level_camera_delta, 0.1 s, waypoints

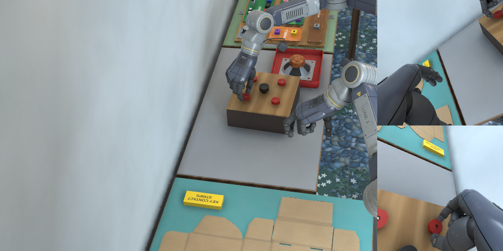R 61 1189 1425, 1 100 1, -64 1 -77, 10, tips 13 28 124, 15 63 125, 6 43 70, -10 40 62, -21 40 56. L 219 1097 1137, 0 100 0, 99 0 -17, 84, tips 15 3 125, 24 -96 125, 7 -96 125, -10 -40 66, -21 -39 59. Base. Camera 1288, -7 67 74, 100 10 0

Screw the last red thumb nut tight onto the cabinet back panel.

R501500498499538501490t504512497i502488497m500500497r500500497l500500499 L500500500500501501499t500500500i500500500m500500500r500500500l500500500 B500500500
